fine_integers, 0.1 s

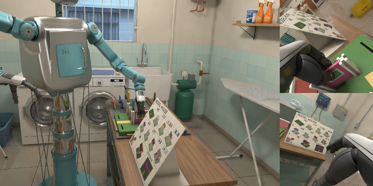R 337 -431 1129, 16 36 -92, 88 38 30, 96, tips 15 -12 123, 21 106 124, 4 106 125. L 487 209 917, 4 -4 -100, -75 66 -5, 1, tips 15 -36 124, 23 -52 125, 6 -53 125. Base. Camera 1279 -980 1450, -53 80 -27, 83 56 4
33710,-43112,112908,-16017,-25572,-6146,9600,1505,-1203,12307,2118,10565,12424,407,10634,12532,48707,20854,91667,-12892,28439,-812,101,1488,-3616,12430,2334,-5160,12541,624,-5272,12516,0,0,0

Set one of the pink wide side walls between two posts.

33729,-43120,112895,-16016,-25570,-6150,9600,1500,-1198,12309,2123,10560,12426,403,10630,12534,48717,20889,91370,-12888,28422,-809,0,1613,-5042,11976,2135,-4359,12257,538,-4609,12188,-5,-20,2
